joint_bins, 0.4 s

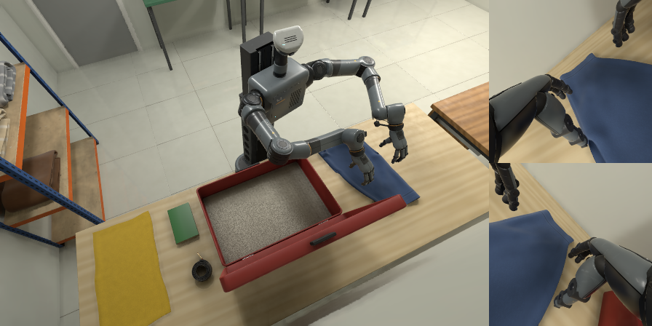R joints 87 35 -85 100 52 -75 92, 605 67 105, 0 0 -100, 100 -1 0, 83, tips 16 -3 124, 28 96 125, 6 96 125, -17 96 121. L joints 42 77 -43 113 64 -57 35, 617 274 107, 0 -1 -100, -97 24 0, 89, tips 16 6 124, 28 -99 125, 6 -99 125, -17 -100 121. Torso joints 568. Base. Camera 769 -710 1172, -45 29 -85, 60 80 -4

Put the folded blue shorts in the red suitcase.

127 122 127 129 126 113 148 238 128 126 128 128 130 128 128 130 128 128 129 128 133 117 123 117 124 128 124 237 128 128 128 128 128 128 128 128 128 128 128 128 127 128 128 128
